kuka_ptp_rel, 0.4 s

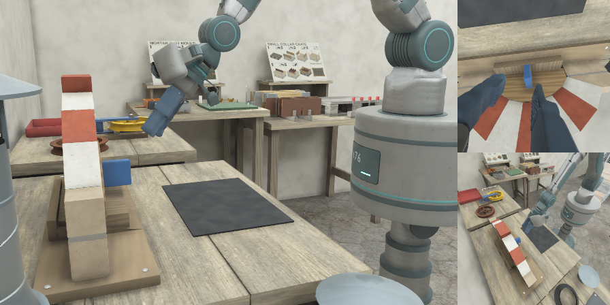R joints -10 39 103 -1 0 25, 723 123 192, 61 11 -78, 15 96 25, 50. Torso joints 220. Base. Camera 711 993 346, -17 -96 -23, -98 18 0

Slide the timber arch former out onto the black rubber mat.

PTP_REL {A1 -0.62, A2 6.25, A3 0.21, A4 3.74, A5 -14.43, A6 -23.12}
